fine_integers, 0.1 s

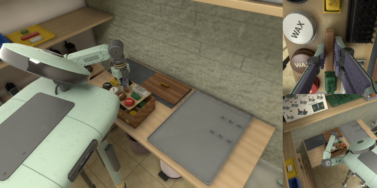R 510 5 164, 1 1 -100, 93 -36 0, 13. Base. Camera -162 -470 864, 64 35 -69, 41 -91 -8
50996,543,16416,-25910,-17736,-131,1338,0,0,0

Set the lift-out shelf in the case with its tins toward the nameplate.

50007,96,14605,-25174,-18747,-41,609,2,5,0
